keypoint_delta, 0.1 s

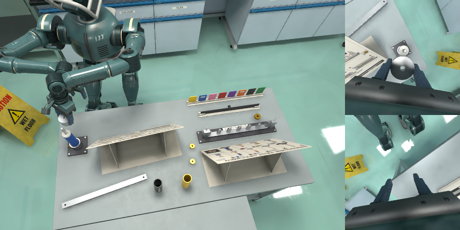R -469 1038 684, -1 100 0, 97 1 -26, 57. L -447 913 475, -14 97 -22, -85 0 53, 56. Base. Camera 1170, 3 88 48, 100 -3 0

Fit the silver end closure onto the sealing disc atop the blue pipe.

R500500500 L495500492509500495492500505 B500500500
